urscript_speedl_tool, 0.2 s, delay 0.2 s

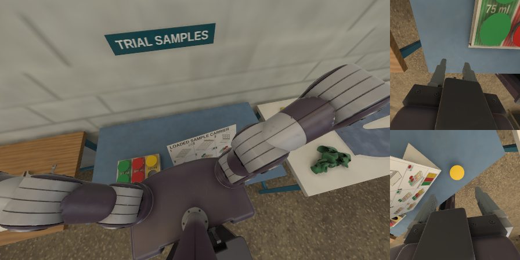R 361 645 213, -1 100 1, 94 1 -33, 94. L -537 800 22, 1 100 0, 100 -1 4, 42. Base. Camera 926, 0 88 48, 100 0 0

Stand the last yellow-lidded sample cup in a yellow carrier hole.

speedl(in_tool([-0.008, 0.010, 0.229, 0.02, -0.02, 0.32]), a=5) # right
rq_move(0) # right
speedl(in_tool([0.000, 0.000, 0.000, 0.00, 0.00, 0.00]), a=5) # left
rq_move(141) # left
set_base([0.000, 0.000, 0.00])
